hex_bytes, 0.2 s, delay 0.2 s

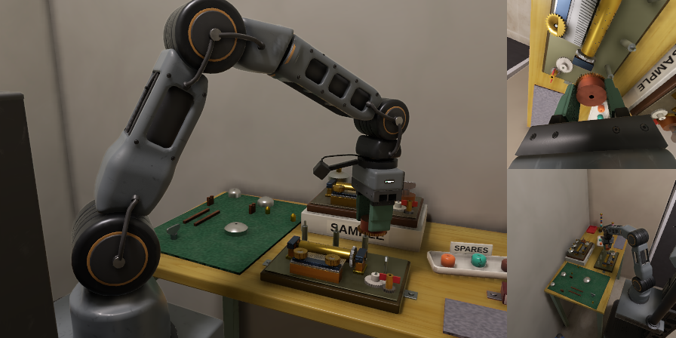R 220 283 712, 0 100 0, -17 0 98, 42. Base. Camera 1261, 0 25 97, 100 1 0

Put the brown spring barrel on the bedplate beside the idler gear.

7EA7DB8938117F2850A27800800800
